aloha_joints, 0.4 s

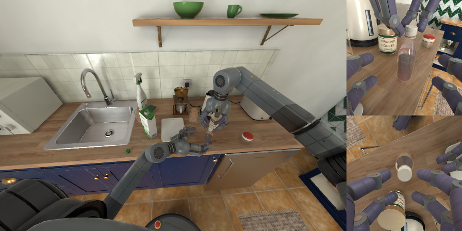R joints 73 31 -65 85 -107 104 140, 618 -50 141, 0 0 -100, 1 100 0, 42, tips 23 -30 175, 22 30 176, -22 22 175, -22 -22 175. L joints -22 15 -8 123 -119 36 -136, 551 1 79, 71 -66 -25, -66 -74 9, 109, tips 22 67 176, 22 -61 176, -22 -59 176, -22 62 176. Torso joints 636. Camera 130 24 610, 71 22 -67, 29 -96 0
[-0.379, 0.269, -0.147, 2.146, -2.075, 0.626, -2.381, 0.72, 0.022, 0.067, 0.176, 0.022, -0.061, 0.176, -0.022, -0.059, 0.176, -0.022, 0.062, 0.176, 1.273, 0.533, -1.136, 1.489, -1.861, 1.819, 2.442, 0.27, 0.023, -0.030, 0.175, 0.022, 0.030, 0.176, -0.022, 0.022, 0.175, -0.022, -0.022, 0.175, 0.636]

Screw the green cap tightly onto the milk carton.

[-0.404, 0.167, 0.094, 2.373, -2.248, 1.098, -1.735, 0.52, 0.022, 0.053, 0.176, 0.022, -0.042, 0.170, -0.022, -0.040, 0.166, -0.022, 0.043, 0.171, 1.289, 0.533, -1.129, 1.498, -1.851, 1.826, 2.399, 0.53, 0.022, -0.050, 0.176, 0.022, 0.049, 0.176, -0.022, 0.049, 0.176, -0.022, -0.049, 0.176, 0.636]
